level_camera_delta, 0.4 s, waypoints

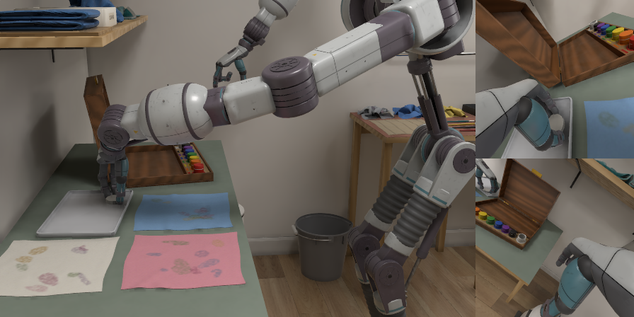R -34 343 2138, 1 100 0, -98 1 -19, 62, tips 21 2 153, 21 114 155, 8 55 93. L -343 526 1406, 0 100 0, 52 -1 -85, 40, tips 21 -27 153, 30 -87 155, 6 -88 154. Base. Camera 553, 0 29 96, 100 0 0

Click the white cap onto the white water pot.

R500500500500500500501t500499500i500501500m500500500 L500475500500500500485t500490499i500506499m500504499
